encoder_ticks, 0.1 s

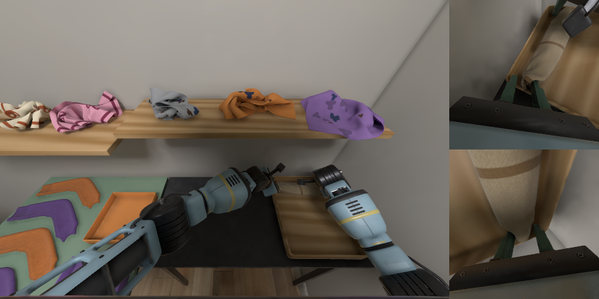R joints 43 30 -18 85 3 -83 -82, 566 -449 31, 37 -44 -82, 93 16 33, 40. L joints 76 -16 -78 42 46 -34 -19, 576 -226 46, 43 -57 -70, -90 -27 -33, 30. Torso joints 458. Base. Head 0 42. Camera 166 0 621, 74 0 -67, 0 -100 0
2537,2387,1846,3016,2081,1107,1110,40,2915,1867,1161,2526,2572,1658,1833,30,458,0,0,2048,2049,2526

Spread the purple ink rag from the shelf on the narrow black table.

2537,2387,1846,3016,2081,1107,1110,40,2915,1867,1161,2526,2572,1658,1833,30,458,0,0,2048,2049,2526
